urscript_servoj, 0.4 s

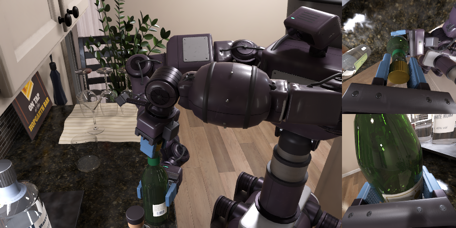R joints 69 65 -96 116 -43 -58 -52, 629 -186 120, 94 34 0, 34 -94 -2, 73. L joints 110 15 -81 58 -69 78 159, 623 -189 285, 1 -22 -98, -100 -6 0, 33. Torso joints 265. Camera 1017 197 710, -65 -55 -52, -65 76 0
servoj([1.2059, 1.1287, -1.6740, 2.0228, -0.7483, -1.0145, -0.9141]) # right
rq_move(58) # right
servoj([1.9219, 0.2549, -1.4071, 1.0135, -1.2040, 1.3651, 2.7683]) # left
rq_move(165) # left
set_torso([0.265])

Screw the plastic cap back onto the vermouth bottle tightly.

servoj([1.2063, 1.1301, -1.6732, 2.0251, -0.7481, -1.0153, -0.9147]) # right
rq_move(84) # right
servoj([1.9111, 0.2504, -1.4145, 1.0216, -1.2122, 1.3497, 2.7742]) # left
rq_move(255) # left
